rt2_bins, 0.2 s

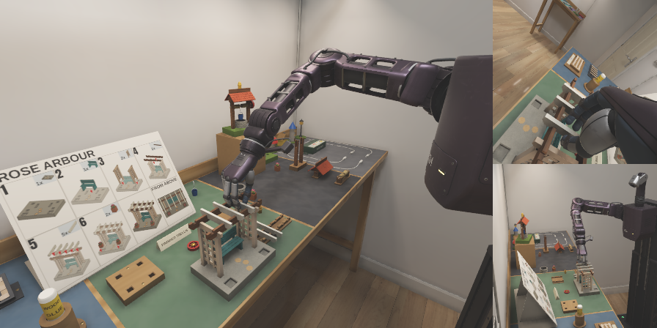R 487 -3 161, 0 5 -100, 43 90 4, 14, tips 13 26 104, 20 52 105, 5 52 106, -8 34 55, -18 32 50. Base. Camera 285 479 471, 33 -86 -38, -94 -35 -3

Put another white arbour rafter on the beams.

0 127 125 142 128 128 128 238 128 129 128 128 127 127 128 128 128 128 128 129 128 129 128 128 128 128
